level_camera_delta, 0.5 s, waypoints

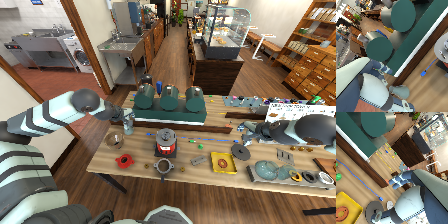R 339 446 285, 1 100 0, 17 0 99, 64, tips 12 1 105, 20 78 105, 5 77 106, -9 33 56. L -193 452 373, -1 100 -1, -17 -1 -99, 49, tips 13 2 105, 13 -81 106, 5 -37 62, -9 -34 55. Base. Head 10 45. Camera 1563, 0 71 71, 100 0 0

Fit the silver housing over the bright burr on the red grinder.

R499500500500500500501t500500500i500499500m500500500r500500500 L500500500500500500501t500500500i500499500m500500499r500500500 B536436538
